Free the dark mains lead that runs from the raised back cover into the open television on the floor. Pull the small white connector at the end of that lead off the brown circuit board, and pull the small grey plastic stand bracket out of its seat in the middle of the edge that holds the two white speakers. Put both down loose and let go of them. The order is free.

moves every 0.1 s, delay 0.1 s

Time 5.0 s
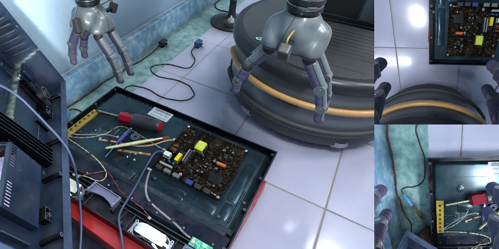C544 R441617436500600500586500449151t522413676i522587676m478587676r478413676e523534505 L550594374500600500414500551151t522588676i522412676m478412676r478588676e642542429

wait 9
R501499499t500501500i500499500m500499500r500501500
R505495493500498500500t500509500i500491500m500491500r500509500 L502499499
R511491485499495500500t500512500i500488500m500488500r500512500 L505497499
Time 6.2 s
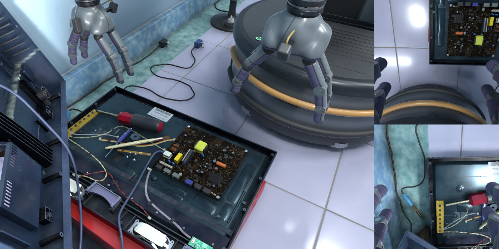C544 R442617436500600500586500449151t522413676i522586676m478586676r478414676e523534505 L551594374500600500414500551151t522588676i522412676m478412676r478588676e642542429

R518485476499492501500t500511500i500489500m500489500r500511500 L509494498
R525481468499489501500t500508499i500490499m500490499r500510499 L511492496
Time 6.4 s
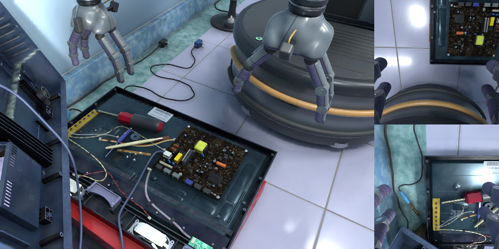C544 R445614431500600499588500453135t522423676i522577676m478577676r478423676e523534505 L552594374500600500414500551151t522588676i522412676m478412676r478588676e643542429

R529478463498487501500t500505500i500489500m500489500r500511500 L514490495
R531478459497484500500t500505500i500489500m500489500r500511500e503503494 L517489495
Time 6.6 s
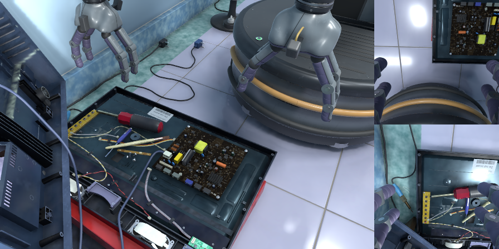C544 R451609424499600498592501462124t522428676i522571676m478571676r478429676e524534505 L555592373500600500414500551151t522588676i522412676m478412676r478588676e645542430

R533480459495480500500t500506500i500488500m500488500r500512500e501502494 L520487494
R533483460494476501500t500508500i500489500m500489500r500511500e499500498 L521486493
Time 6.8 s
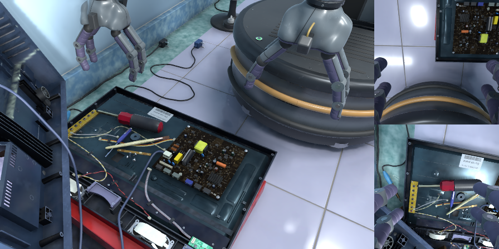C544 R458605414499600495597500475114t522431676i522564676m478564676r478436676e524535503 L559589372500600500414500551151t522588676i522412676m478412676r478588676e648542430

R531488464493474500500t500508500i500489500m500489500r500511500 L521486493
R528492468492473499500t500509500i500488500m500488500r500512500 L522486493
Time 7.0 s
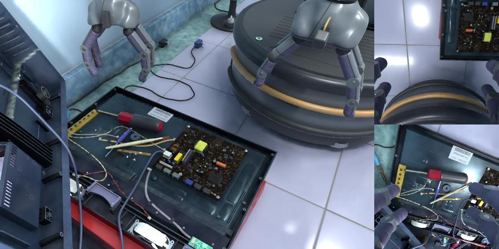C544 R466601405499600490600501494102t522436676i522557676m478557676r478443676e523534503 L564586370500600500414500551151t522588676i522412676m478412676r478588676e650542431

R525494472491473499500t500509500i500488497m500488497r500512497 L522486493
R524495475491473498500t500509500i500488491m500488491r500512491 L521486494
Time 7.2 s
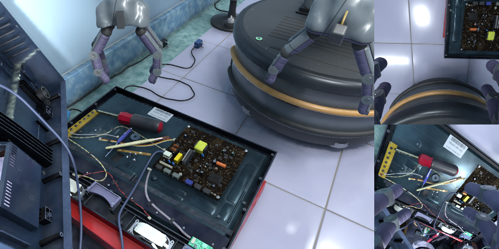C544 R472600398502599485599500515089t522441676i522550676m478550676r478450676e521534504 L569582369500600500414500551151t522588676i522412676m478412676r478588676e653542431

R523498477492473497500t500509500i500488484m500488484r500512484e493498497 L520487494e511500498
R521498478492474496500t500509499i500488483m500488483r500512483 L518489494
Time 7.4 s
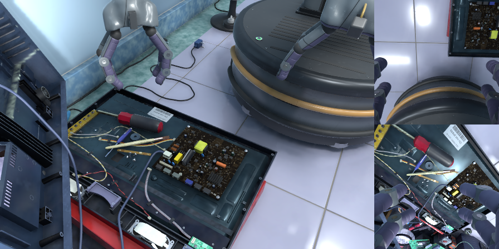C544 R477599393507598480594500535075t522447676i522541670m478541670r478459670e520533503 L573579368500600500414500551151t522588676i522412676m478412676r478588676e656542431

R521498479492474495500t500512491i500490489m500490489r500510489 L515490495
R519498480493474494500t500512485i500490495m500490495r500510495 L513491496
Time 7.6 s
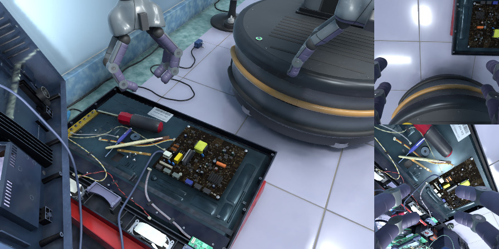C544 R481598389513596477587500549064t522451676i522535661m478535661r478465661e519533502 L576577367500600500414500551151t522588676i522412676m478412676r478588676e657542431

R517499481494476494500t500512483 L509494497
R515498484494479495500t500510488i500494499m500494499r500506499e492499484 L505497498
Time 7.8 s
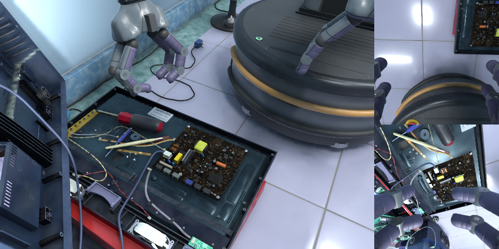C544 R487598383524594476572500570046t522462664i522528656m478528656r478472656e514531498 L580575366500600500414500551151t522588676i522412676m478412676r478588676e658542431

R513498487495483495500t500508494i500496500m500496500r500505500
R511499488496487495500t500507498i500497500m500497500r500503500 L501499500
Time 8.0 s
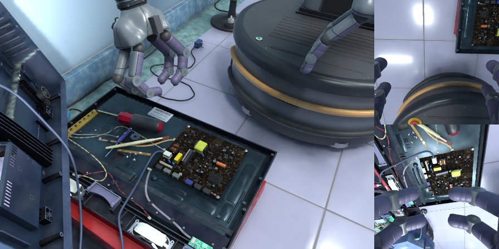C544 R491598380531592476560500580036t522469657i522525656m478525656r478475656e513531494 L581575365500600500414500551151t522588676i522412676m478412676r478588676e658542431

R508499491498491496500t500507500
R505499494498494497500t500504499i500497498m500497498r500503498
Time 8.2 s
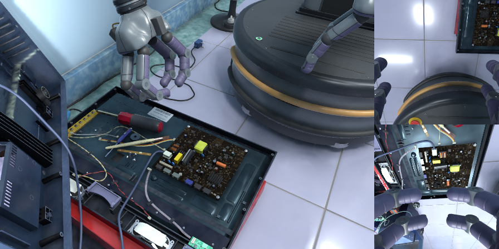C544 R493597378537590477553500585030t522473656i522523656m478523656r478478656e512531492 L581574365500600500414500551151t522588676i522412676m478412676r478588676e658542431

Rt500509495i500487493m500487493r500513493
R501500500t500501499i500497499m500497499r500503499
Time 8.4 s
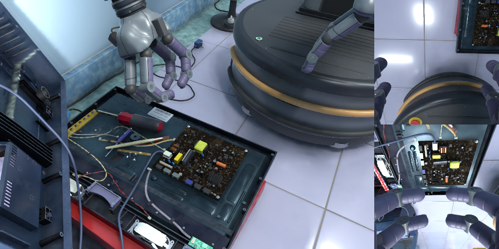C544 R494597376539589477549500587025t522476655i522521655m478521655r478479655e511531491 L581574365500600500414500551151t522588676i522412676m478412676r478588676e658542431

Rt500506498i500491497m500491497r500509497
Rt500498503i500507504m500507504r500493504
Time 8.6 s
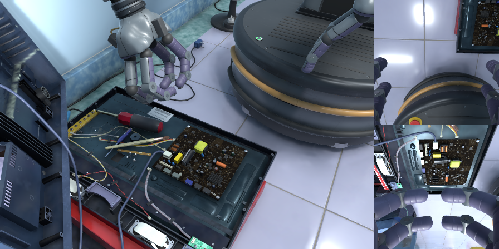C544 R494597377539589477550500587017t522480653i522516653m478516653r478485653e511531491 L581574365500600500414500551151t522588676i522412676m478412676r478588676e658542431

Rr500493503
R500503500e500504499 L500503500e501503499
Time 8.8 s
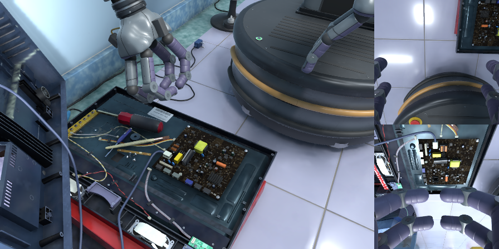C544 R494597377539589477550500587017t522480654i522516654m478516654r478484654e511531491 L581574365500600500414500551151t522588676i522412676m478412676r478588676e658542431

R500509500e500509499 L500509500e501509499
R500515500e500515499 L500515500e500515500
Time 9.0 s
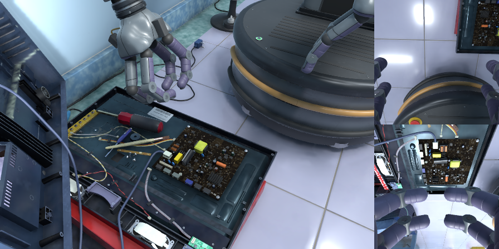C544 R494598377539589477550500587023t522479656i522521656m478521656r478479656e512533491 L581576365500600500414500551151t522588676i522412676m478412676r478588676e659544431

R500519500e500519499 L500520500e500519500
R500524500e500521499 L500524500e501520501
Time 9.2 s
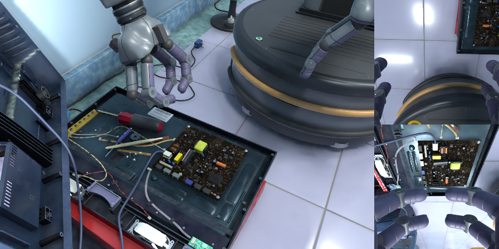C544 R494602377539589477550500587024t522478656i522522656m478522656r478478656e512537491 L581580365500600500414500551151t522588676i522412676m478412676r478588676e659548431

R500525500e500521499 L500525500e501520501
R500522500e500520499 L500522500e501520500
